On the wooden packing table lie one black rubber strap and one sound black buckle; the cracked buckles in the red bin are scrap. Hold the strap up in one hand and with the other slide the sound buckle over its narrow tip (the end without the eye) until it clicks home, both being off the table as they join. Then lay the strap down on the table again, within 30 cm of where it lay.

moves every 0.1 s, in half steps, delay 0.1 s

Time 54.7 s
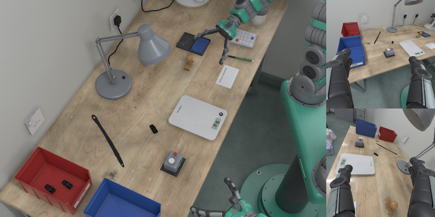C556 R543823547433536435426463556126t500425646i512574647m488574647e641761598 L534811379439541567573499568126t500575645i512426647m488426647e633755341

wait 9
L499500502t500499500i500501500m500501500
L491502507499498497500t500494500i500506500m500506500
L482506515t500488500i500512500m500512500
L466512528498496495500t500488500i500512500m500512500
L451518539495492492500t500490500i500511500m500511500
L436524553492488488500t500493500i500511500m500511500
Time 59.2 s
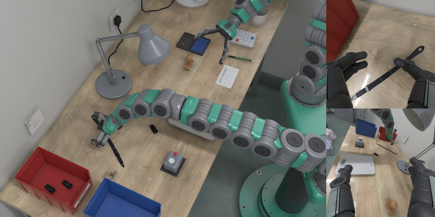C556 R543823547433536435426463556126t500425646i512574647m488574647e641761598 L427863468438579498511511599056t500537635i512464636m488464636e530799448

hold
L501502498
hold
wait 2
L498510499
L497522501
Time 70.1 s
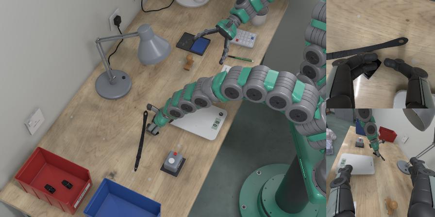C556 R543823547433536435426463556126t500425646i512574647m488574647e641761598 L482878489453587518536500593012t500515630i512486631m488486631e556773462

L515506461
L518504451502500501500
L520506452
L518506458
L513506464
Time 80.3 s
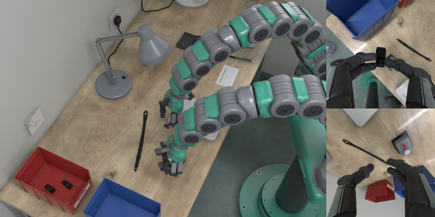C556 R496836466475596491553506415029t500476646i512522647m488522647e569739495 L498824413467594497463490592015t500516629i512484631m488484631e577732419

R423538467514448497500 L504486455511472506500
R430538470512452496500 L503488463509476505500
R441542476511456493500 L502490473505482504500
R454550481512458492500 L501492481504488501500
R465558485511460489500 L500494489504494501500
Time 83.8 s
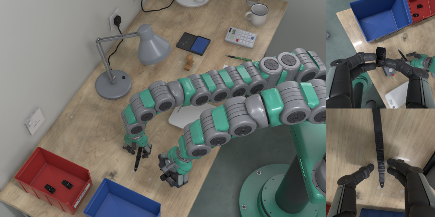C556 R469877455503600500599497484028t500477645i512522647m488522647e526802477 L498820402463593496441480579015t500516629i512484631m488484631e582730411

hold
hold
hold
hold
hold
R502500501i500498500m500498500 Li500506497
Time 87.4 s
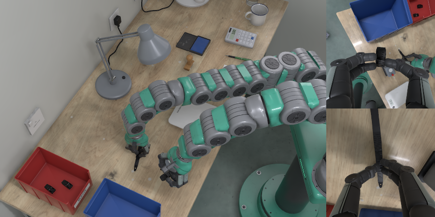C556 R470877455503600500599497484001t500490645i512508647m488508647e526800478 L498820402463593496441480579015t500516629i512484631m488484631e582730411

R501476503499502502500
R505466504499502504500
R510450508498502506500
R515436510497504507500
R519426513497504509500
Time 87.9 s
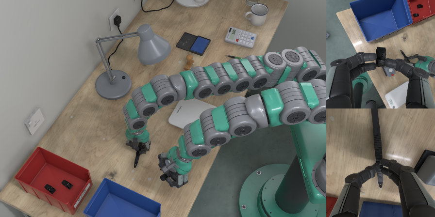C556 R471869456501600499598499482001t500490645i512508647m488508647e529790479 L498820402463593496441480579015t500516629i512484631m488484631e582730411

R523418517497506509500
R525412520496506511500 L498496506
R525412520496506511500 L494490515499500497500
R527412519496508511500 L491480531496500492500
R529416519494510511500 L487470546495498490500
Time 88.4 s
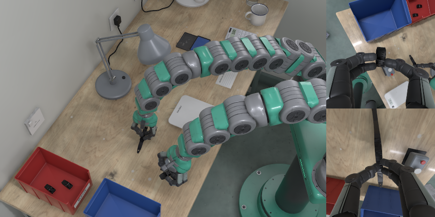C556 R477847460490599495597509477001t500490645i512507647m488508647e542764485 L498819403464593496441480579015t500516629i512484631m488484631e581730413

R534422517492512510500 L479458563494498487500i500506496m500503499
R544432514491516507500 L474450576494498483500
R552438511489522507500 L475446585494498483500
R559448509488528504500 L477450585494500483500
R567456508485530501500 L483460581495500485500
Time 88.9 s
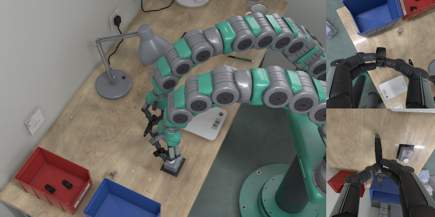C556 R487827464480597490592515463001t500490645i512507647m488508647e559742492 L493807420476597490438493578015t500516629i512484630m488484631e572731427

R576456507483534500500 L491470576496498488500e456518543
R579458506482536497500 L500486568497498490500
R580458504480536497500 L511496568496498492500
R575464505482534497500 L515510557
R561468503484528496500 L516510542
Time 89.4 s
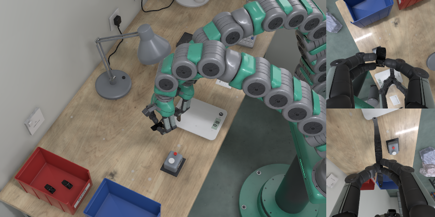C556 R507816466474595481575508434001t500490645i512507647m488508647e582728499 L492801440487598486437503578015t500516629i512484630m488484631e563735439

R548476503489520496500 L515510533
R532484501493514497500 L511510521
R519490501494508498500 L507506511
R508496501
hold
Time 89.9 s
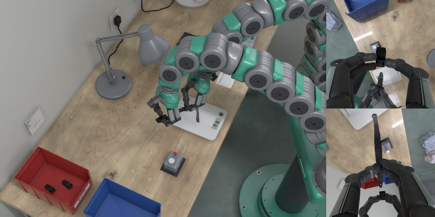C556 R519809466471593477562499421001t500490645i512507647m488508647e595722503 L495803448487598485437503578015t500516629i512484630m488484631e566735444

hold
hold
hold
L500498506495502496500
L502496511490502492500
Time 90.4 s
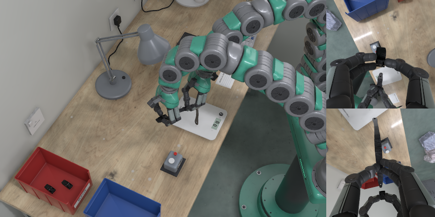C556 R519809466472593476562499421001t500490645i512507647m488508647e595722503 L495803448487598486437503578015t500516629i512484630m488484631e566735444

L506500513492500493500
L507500509
L511502506498500499500
L509502505
L506502507
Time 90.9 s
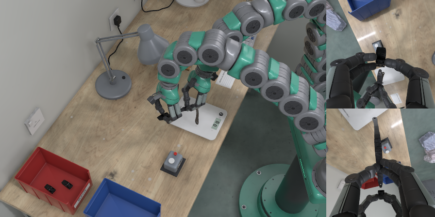C556 R519809466472593476562499421001t500490645i512507647m488508647e595722503 L497803450491598480438510578015t500516629i512484630m488484631e564737448

hold
L501502503
hold
hold
hold
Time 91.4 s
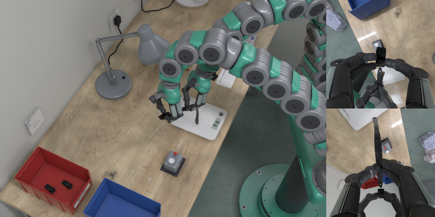C556 R519809466472593476562499421001t500490645i512507647m488508647e595722503 L498804451491598480438510578015t500516629i512484630m488484631e565736448

hold
L502500501
L505502504
L505502504
L503502503
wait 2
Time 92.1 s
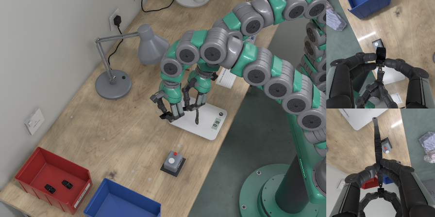C556 R519809466472593476562499421001t500490645i512507647m488508647e595722503 L499804452491598480438510578015t500516629i512484630m488484631e566736449

hold
L504502501
L505504504
L505504504
L505504504
hold
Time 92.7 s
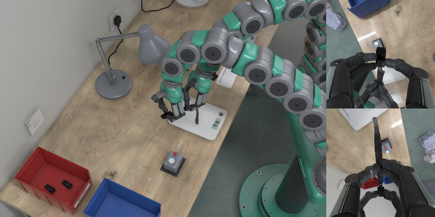C556 R519809466472593476562499421001t500490645i512507647m488508647e595722503 L500805453491598480438510578015t500516629i512484630m488484631e567736449

hold
L502500501
hold
L500500500
hold
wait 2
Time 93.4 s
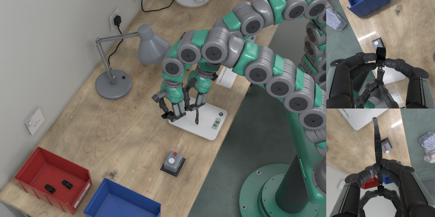C556 R519809466472593476562499421001t500490645i512507647m488508647e595722503 L500805453491598480438510578015t500516629i512484630m488484631e567735450

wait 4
L501500503
L505502504
L508504507
L512504509502500501500
L517506513
L520506514
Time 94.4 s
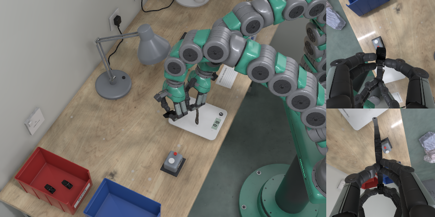C556 R519809466472593476562499421001t500490645i512507647m488508647e595722503 L502806454490598481438509578015t500516629i512484630m488484631e569735451

R500500500500502500500 L517506513
L512504509
hold
hold
hold
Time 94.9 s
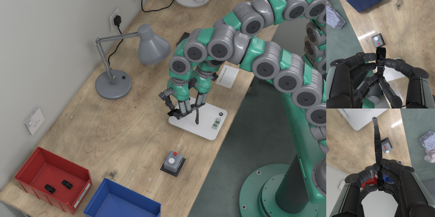C556 R519809466471593477561499421001t500490645i512507647m488508647e595722503 L506807457491598481438509578015t500516629i512484630m488484631e572733452

Rt500517492i500486494m500486494 Lt500498499i500503499m500502499
Rt500527484i500478488m500478488 Lt500501500i500501500m500501500
Rt500532479i500474485m500473485 Li500499500m500499500
Rm500473484 Lt500502500i500498500m500498500
Lt500502500i500497500m500497500
Lt500506500i500494500m500494500
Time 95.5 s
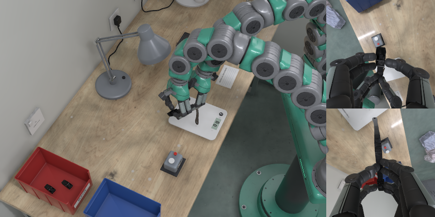C556 R519809466471593477561499421000t500490645i512507647m488508647e595722503 L506807457491598481438509578017t500518629i512483630m488483631e572733452

Lt500507500i500494500m500494500
hold
hold
hold
hold
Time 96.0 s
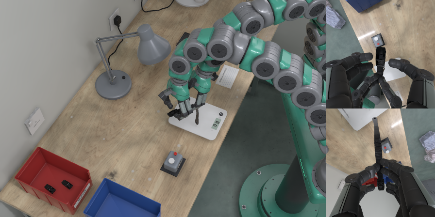C556 R519809466471593477561499421000t500490645i512507647m488508647e595722503 L506807457491598481438509578032t500525629i512477631m488477631e572733452

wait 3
Lt500502503i500498502m500498502
Lt500511511i500487510m500487510
Lt500529517i500469516m500469516
Lt500538514i500461514m500462514
Lt500534506i500467506m500467506
Lt500523500i500482501
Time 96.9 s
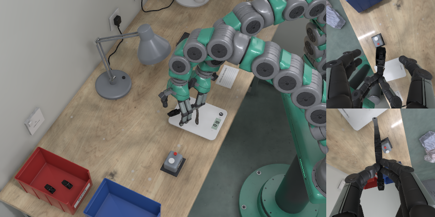C556 R519809466471593477561499421000t500490645i512507647m488508647e595722503 L506807457491598481438509578099t500558647i512442648m488442648e572733452

Lt500512498i500489499m500488499
Li500494499m500494499
hold
L500500500502502501500t500495500i500504500m500504500
L502500501t500495500
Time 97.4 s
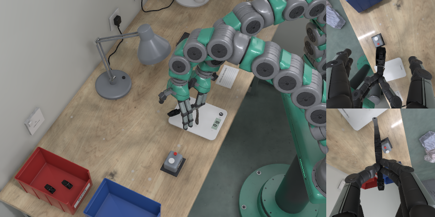C556 R519809466471593477561499421000t500490645i512507647m488508647e595722503 L505807457490598481438509578126t500575646i512427647m488427647e572733452

L502498501504502501500t500495500i500504500m500504500
L502498501505502504500t500496499i500504499m500503499e509486488
R500500500498498499500 L502500501506502507500t500497500i500504500m500503500e514484484
L502500501506502507500t500497500i500504500m500504500e517484483
L501498498507504509500t500497500i500505500m500504500e520480475
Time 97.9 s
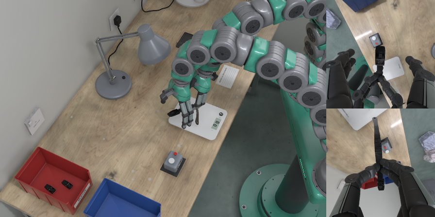C556 R519809466472593476562498421000t500490645i512507647m488508647e594722503 L506807457487598486439503579116t500567646i512434647m488433647e575731451

R500500500499500497500 L502498501511504511500t500497500m500504500e525480473
L504498500513504511500t500497500i500504500m500504500
R500500500498498499500 L503500497512506513500t500497500i500504500m500504500
R500500500496498499500 L503498499514506514500i500504500m500504500
L505498498516506514500t500497500i500504500m500504500
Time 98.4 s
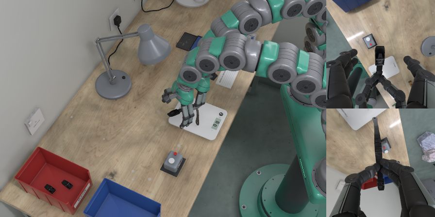C556 R519809466473593474562496422000t500490645i512507647m488508647e593722505 L506807457476597497444489582105t500562646i512441647m488440647e581726444

R499502502499500497500 L501498496517506517500t500495500i500504500m500504500
R499500502497498497500 L501502496517506517500t500497500i500505500m500504500
L503498497519508518500t500493500i500505500m500504500
R500500500496498499500 L503502497519508518500t500497500i500505500m500504500
L501502496519508518500t500493500i500505500m500504500
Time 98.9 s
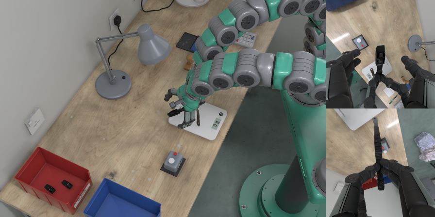C556 R519809467476593471563493423000t500490645i512507647m488508647e592722507 L506806457462591515452467581092t500556646i512447647m488445647e590723432

R500500500497500497500 L503502497519508518500t500498500i500504500m500504500
R499500502497498497500 L501500496521508518500t500493500i500505500m500504500
R499500502497498497500 L503504497521508518500t500498500m500504500
L502502494521506518500t500493500i500505500m500504500
R498498499496498499500 L504502495519506518500t500498500i500504500m500504500
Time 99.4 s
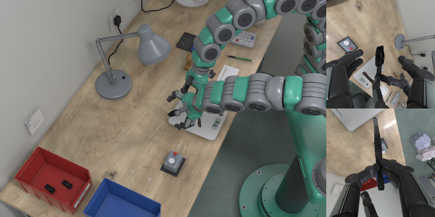C556 R519810467479592468564489424000t500490645i512507647m488508647e590723510 L506807457449579534465445576080t500550646i512454647m488451647e596726415

R497498501496498499500 L501500496518508520500t500493500i500505500m500504500
R499500502496498499500 L503506499519508518500t500499500i500504500m500505500
R500500500 L501506498519508518500t500494500i500505500m500505500
R498498499497500497500 L500502496519508518500t500498500m500505500
R498498499497500497500 L503504499518508515500t500496500i500505500m500505500
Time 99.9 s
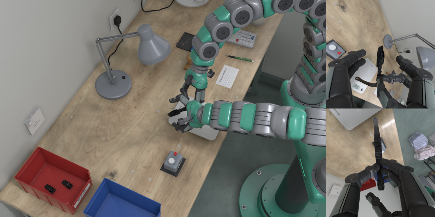C556 R519810467480592465565486425000t500490645i512507647m488508647e588723512 L507807456440562551481428567067t500543646i512460647m488457647e598735396

R499500502497498497500 L501502498518506515500t500495500m500505500
L501502498516506514500i500505500m500505500
R500500500498498499500 L501502498516506514500t500495500i500504500m500505500
R500500500498498499500 L499502497514506514500t500495500i500505500m500505500
R500500500499500497500 L501504498512506513500t500495500i500504500m500505500
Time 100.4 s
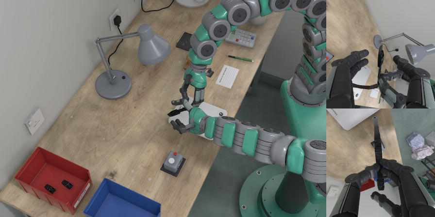C556 R519810467483591462565482427000t500490645i512507647m488508647e587724514 L507807456436545563496417555055t500537646i512466647m488464647e599752379

R500500500499500497500 L503504499511504511500t500495500i500505500m500505500
L500502500512504509500t500494500i500504500m500505500e500544477
R500500500498498499500 L500502500510504508500t500494500i500505500m500506500e497528484
L499502497506502507500t500498500i500501500m500501500e498518489
R499500502498500499500 L499502497504502506500t500490497i500508498m500508498e498512493
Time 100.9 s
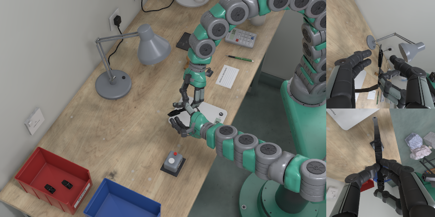C556 R519809467484591461566480427000t500490645i512507647m488508647e586724515 L507807456435532569505412546040t500529646i512472647m488472647e599765371

L499500497503502503500t500497500i500503500m500503500e498506495
Lt500493498i500505499m500505499e499502497
Lt500483494i500513496m500514496
Lt500498500i500502500m500502500
Lt500505502i500497501m500498501
